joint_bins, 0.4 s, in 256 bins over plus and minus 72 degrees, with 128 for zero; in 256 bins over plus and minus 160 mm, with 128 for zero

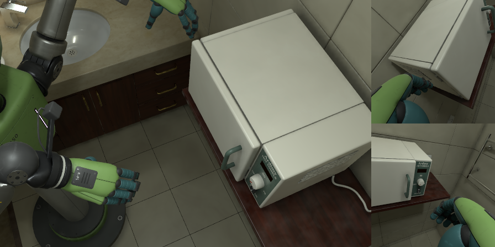R joints 139 38 -87 85 106 -82 61, 502 -103 244, 8 39 -92, 100 1 9, 62, tips 15 8 124, 21 85 126, 4 85 125, -12 85 122, -28 92 108. L joints -11 136 50 83 115 -89 35, 461 319 234, 0 0 -100, -99 -14 0, 96, tips 15 12 123, 21 -106 124, 4 -106 125, -13 -107 122, -28 -104 102. Camera 707 -311 981, -13 45 -89, 94 34 3

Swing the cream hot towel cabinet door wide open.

112 136 127 142 111 166 164 109 128 130 128 128 124 128 128 124 128 128 124 128 128 124 128 128 128 128 128 128 128 128 255 128 128 128 128 128 128 128 128 128 128 128 128 128 128 128
